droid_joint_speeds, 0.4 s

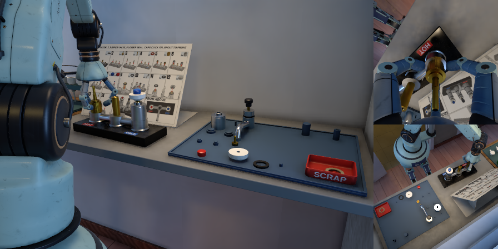R joints -38 16 103 -8 53 25, 360 281 78, 0 0 -100, 96 29 0, 46, tips 0 -31 133, 27 15 132, -27 15 133. Torso joints 193. Base. Camera -257 -404 308, 83 46 -32, 48 -88 -2

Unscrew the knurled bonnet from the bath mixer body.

[0.00, 0.00, 0.00, 0.00, 0.00, 0.00, 0.77, 0.000, 0.020, -0.002, -0.016, -0.008, 0.000, 0.016, -0.010, 0.000, 0.000, 0.000, 0.000, 0.000]
